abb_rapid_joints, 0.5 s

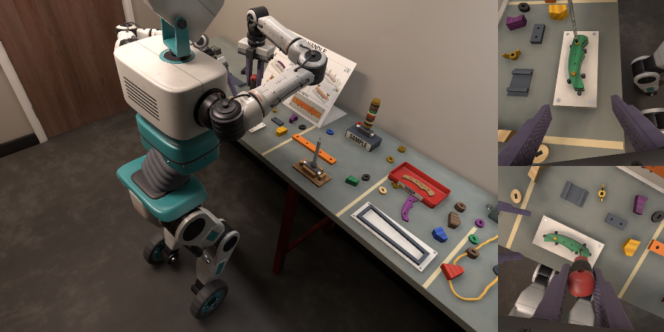R joints 102 10 -84 89 -78 98 -111, 418 14 201, 0 0 -100, 21 -98 0, 33. L joints 63 66 -71 115 101 -62 -42, 412 161 70, 6 -57 -82, -99 -10 0, 90. Torso joints 325. Base. Camera -446 -780 889, 53 49 -70, 71 -71 5
T_ROB_R: MoveAbsJ [101.6,9.8,-83.8,89.1,-78.5,98.4,-111.4], vmax, fine, tool0;
T_ROB_R: g_MoveTo 32.7;
T_ROB_L: MoveAbsJ [62.9,66.0,-70.8,115.4,100.7,-62.0,-42.3], vmax, fine, tool0;
T_ROB_L: g_MoveTo 90.1;
Set_torso [324.9];
Set_base [0.0,0.0,0.0];

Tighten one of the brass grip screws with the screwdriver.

T_ROB_R: MoveAbsJ [104.9,9.9,-88.1,88.9,-75.1,94.7,-49.1], vmax, fine, tool0;
T_ROB_R: g_MoveTo 0.0;
T_ROB_L: MoveAbsJ [63.0,66.0,-70.7,115.4,100.8,-62.1,-42.3], vmax, fine, tool0;
Set_torso [324.0];
